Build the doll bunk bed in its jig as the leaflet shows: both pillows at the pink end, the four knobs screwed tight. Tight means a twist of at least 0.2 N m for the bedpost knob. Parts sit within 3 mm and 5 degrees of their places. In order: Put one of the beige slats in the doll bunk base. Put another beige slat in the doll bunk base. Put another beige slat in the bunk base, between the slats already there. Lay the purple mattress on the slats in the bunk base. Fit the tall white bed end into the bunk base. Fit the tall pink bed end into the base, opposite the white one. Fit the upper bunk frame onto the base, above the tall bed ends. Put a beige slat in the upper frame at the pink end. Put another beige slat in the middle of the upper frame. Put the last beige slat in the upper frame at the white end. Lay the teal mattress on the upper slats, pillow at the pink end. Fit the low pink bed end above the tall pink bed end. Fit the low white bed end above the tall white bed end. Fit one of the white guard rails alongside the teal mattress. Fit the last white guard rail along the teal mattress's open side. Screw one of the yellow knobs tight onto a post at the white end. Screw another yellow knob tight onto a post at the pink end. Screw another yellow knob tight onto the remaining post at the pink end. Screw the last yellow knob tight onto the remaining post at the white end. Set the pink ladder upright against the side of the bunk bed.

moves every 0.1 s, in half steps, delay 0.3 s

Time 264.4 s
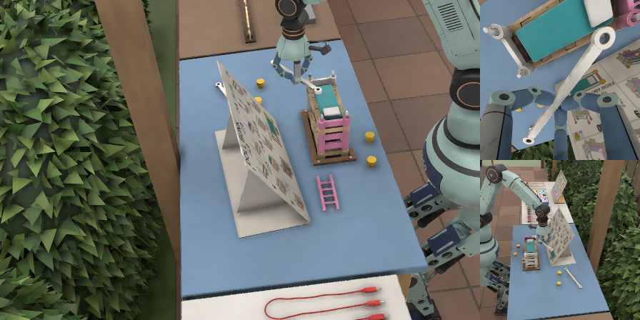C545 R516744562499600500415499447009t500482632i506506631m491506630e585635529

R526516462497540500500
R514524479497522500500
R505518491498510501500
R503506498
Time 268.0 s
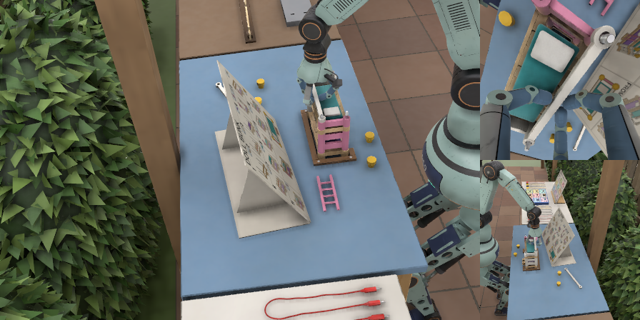C545 R527755554497600500400497491018t500477632i510509631m488509630e587634527

hold
R500498500t500501500
R500496500
R498486501
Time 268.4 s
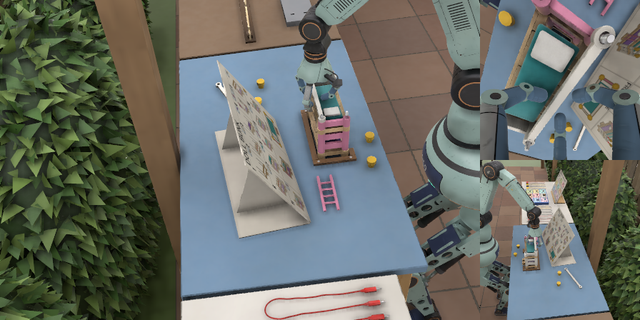C545 R527755554497600500400497491038t500472633i523514633m477514632e587634527

R498468501500498500500
R488456514500496500500
R467456536502492499500
R444472558502490499500
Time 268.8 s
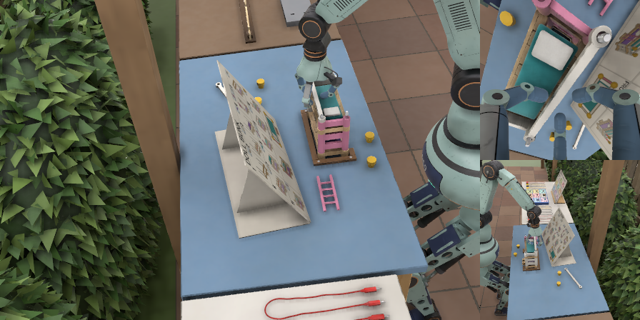C545 R526751554497600500400497491038t500473633i523514633m477514632e590633526

R431502570502490499500
R427526576502488499500
R429538574503488500500
R429540574503490500500
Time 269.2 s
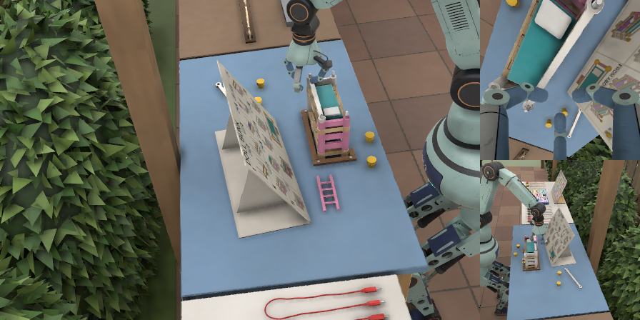C545 R516746565498600501401498484038t500473633i523514633m477514632e583636531

R429542574503490500500
R426544574503488500500
R425544573504488502500
R424544571504488502500
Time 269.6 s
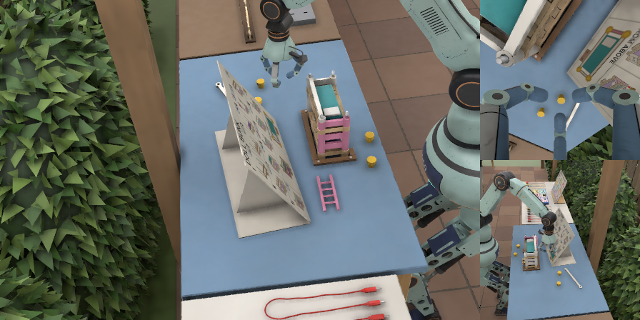C545 R501754582499600501403499476038t500473633i523514633m477514632e567648542

R426544567504488502500
R420546564503488500500
R415548557503490500500
R415550534504490502500
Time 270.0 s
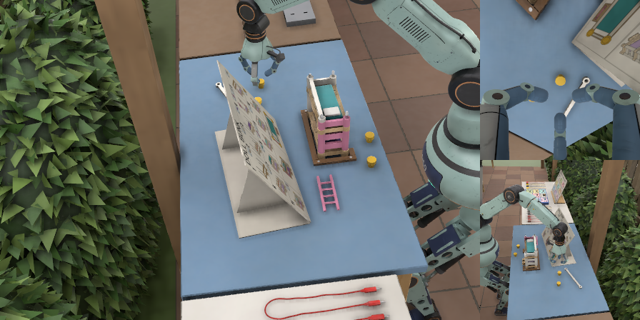C545 R485763597499600503406500467038t500473633i523514633m477514632e554666553

R419552498504490502500
R439548477502492503500
R465542482
R487530493501498502500
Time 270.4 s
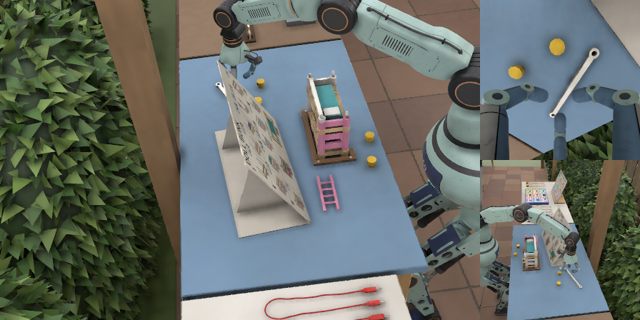C545 R470772605500600504408501460038t500473633i523514633m477514632e545687560

hold
hold
hold
hold
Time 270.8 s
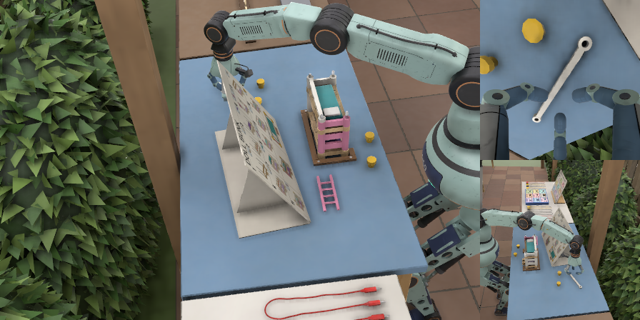C545 R463780602499600505409501458038t500473633i523514633m477514632e540701559

R497514505
R493528511500498500500
R493542511
R495548507
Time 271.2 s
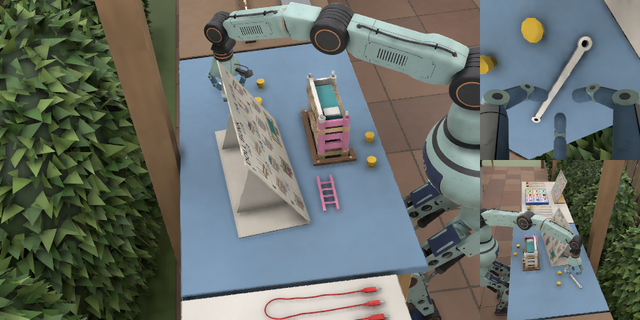C545 R463780602499600505409501458038t500473633i523514633m477514632e540701559

R497540502
R498528501
R498512501
R500506500
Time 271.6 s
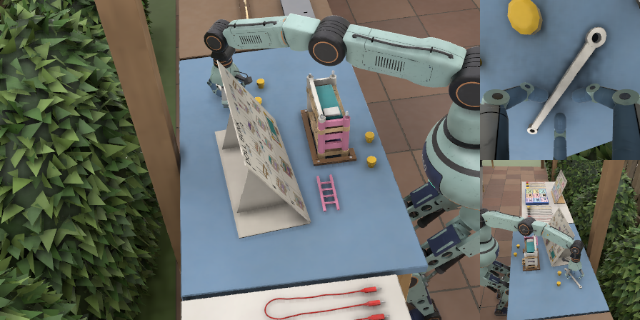C545 R462790604499600505410501457038t500473633i523514633m477514632e539713561

hold
Ri501500501
Rt500505500i497498501m504498500
hold
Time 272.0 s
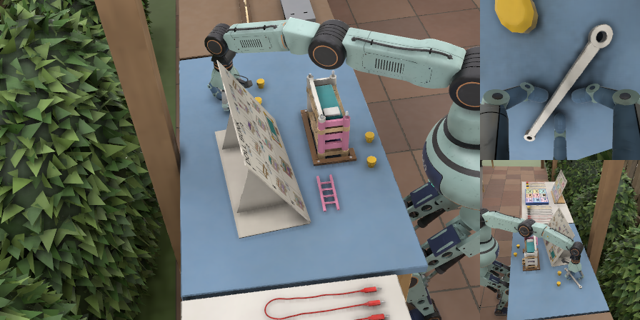C545 R462791604498600505410501457037t500473633i523513632m477514632e539714561

Rm504497500
Rt500503500i497498501m504497500
Rt500503500i497498501m504497500
Rt500503500i497498501m504498500
Rt500503500i497498501m504498500
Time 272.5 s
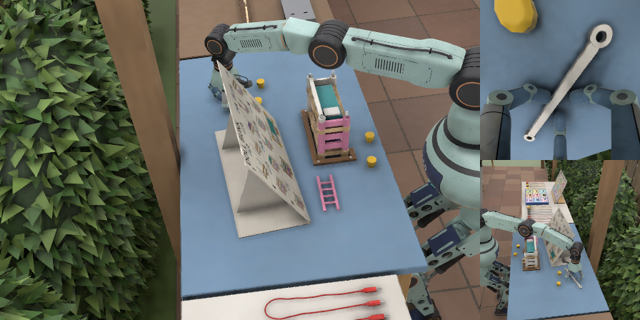C545 R462791604498600505410501457029t500478633i520512632m481511632e539714561

Rt500504500i497498501m504498500
Rt500504500i496498501m504498500
Rt500499500i496498501m500499500
Ri496498501m499500500
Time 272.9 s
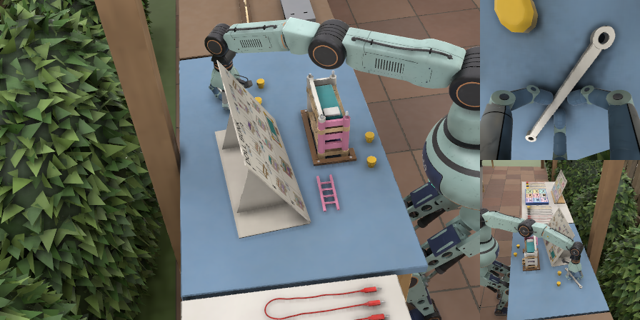C545 R462791604498600505410501457020t500481633i516509632m485509632e539714561

Ri496497501
Ri496497500
Ri496497500
Rt500503499i499499499m503498499
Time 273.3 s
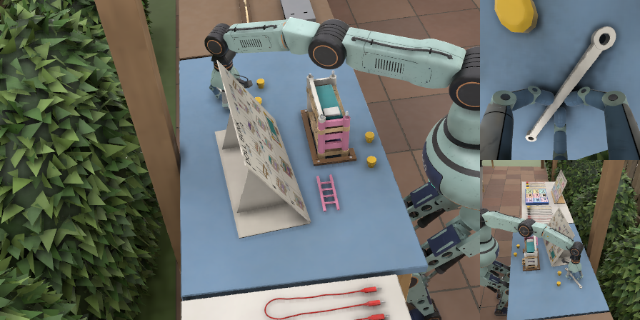C545 R462791604498600505410501457017t500481633i512508632m486508633e539714561

Rt500505497i498498497m506497496
Rt500507497i496497496m508495495
Ri496496496m506496496
Ri495495497m503496498
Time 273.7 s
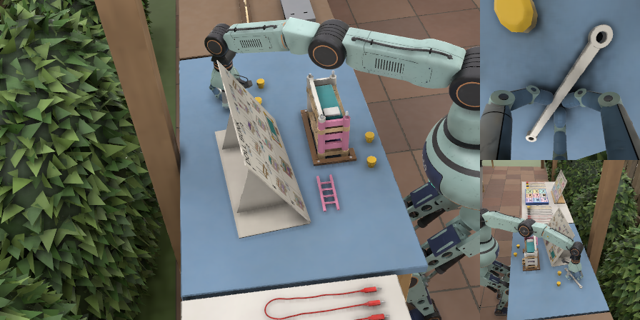C545 R462792604498600505410501457014t500481633i509506632m487508632e539714561

Ri496495497
Rm501496499
R500500500
R500492500
R500480500i498494497
R500464500
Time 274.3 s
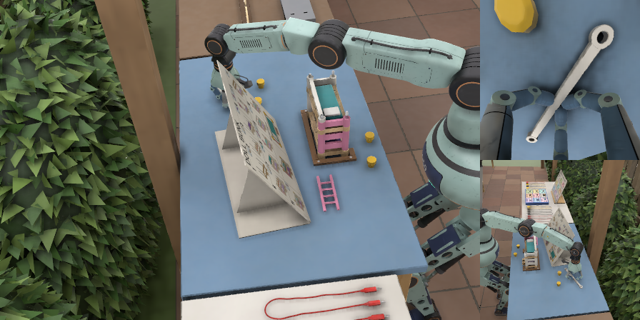C545 R462792604499600505410501457010t500483632i508507631m491507631e539714561

R500448500
R500424500
R502404499
R502394499
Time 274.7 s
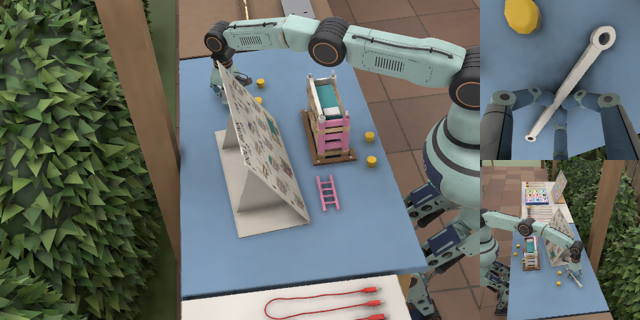C545 R462786604499600505410501457010t500483632i507506631m491507631e539709561

R505392496
R517400489500502500500
R534406478500504500500
R554428465499506498500t500506497i499493497m500496499
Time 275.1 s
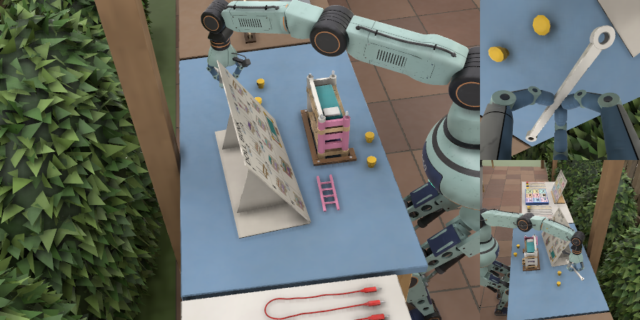C545 R462766604498600505410501457010t500483632i508506631m491507631e540701560

R566454455499508498500
R576474447500510500500
R584488441500512500500
R589494439499512498500
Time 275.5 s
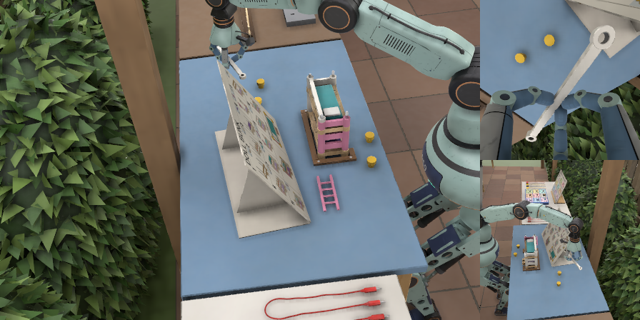C545 R470748599498600505408501460010t500483632i508506631m491507631e549672553

R593496436497512500500
R591496438497512500500
R588496440499512498500
R589496439499512498500
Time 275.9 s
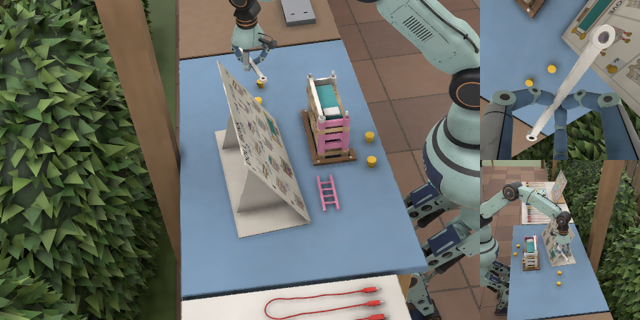C545 R488745586498600506405499468010t500483632i508506631m491507631e564651542

R589496439499512498500t500506496m499495499
R588496440499512498500
R589496439499512498500
R591496438499512498500
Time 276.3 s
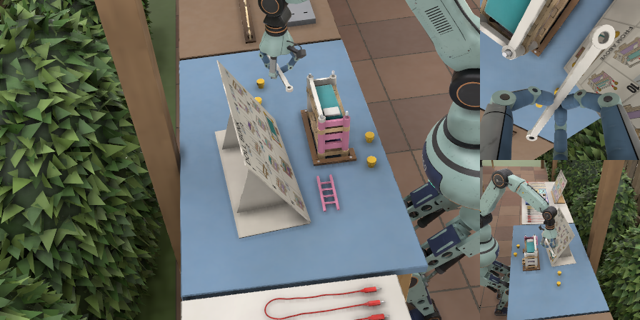C545 R505744574497600506403498476010t500483632i508506631m491507631e575641535

R588498440499512498500
R583502444499512498500
R574508449499510498500
R553516463498508497500
